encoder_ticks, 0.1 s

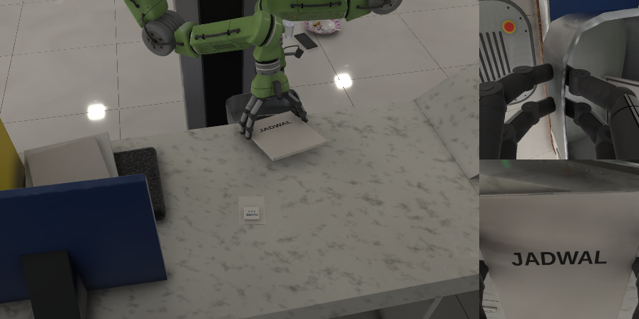R joints -51 -23 43 95 125 124 83, 356 67 793, 32 7 -95, -21 98 0, 126, tips 18 -81 142, 18 80 142, -18 80 142, -18 -80 142. L joints -95 -57 14 133 123 111 55, 163 115 729, 35 -2 -93, 93 -7 36, 0, tips 19 3 145, 18 -11 144, -18 -9 145, -18 4 145. Torso joints 652. Camera 1248 -201 1663, -67 13 -73, 19 98 0
1462,1782,2533,3133,3470,3454,2991,126,18,-81,142,18,80,142,-18,80,142,-18,-80,142,970,1401,2210,3561,3451,3305,2668,0,19,3,145,18,-11,144,-18,-9,145,-18,4,145,652

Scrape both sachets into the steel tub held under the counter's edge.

1465,1770,2562,3139,3444,3494,2961,126,18,-64,148,18,55,150,-18,55,150,-18,-54,150,964,1401,2211,3562,3446,3307,2674,0,20,-24,127,17,29,115,-19,34,109,-19,-36,110,652
